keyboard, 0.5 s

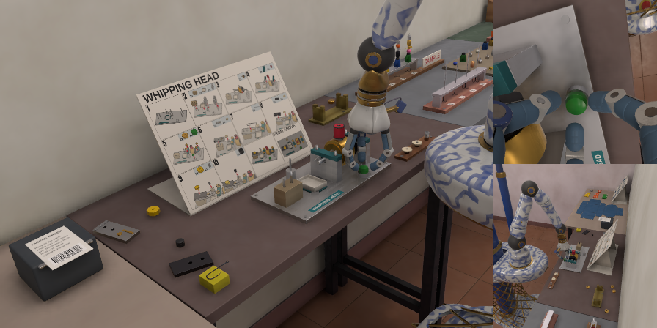R 217 537 1034, -7 99 7, -1 7 -100, 29, tips 0 -23 147, 19 11 146, -20 11 147. Base. Camera 581, -4 45 89, 100 9 0

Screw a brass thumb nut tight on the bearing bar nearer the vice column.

> d12 r72 w46 z5 thumb 0 -3 0 index 3 1 1 middle -3 2 0
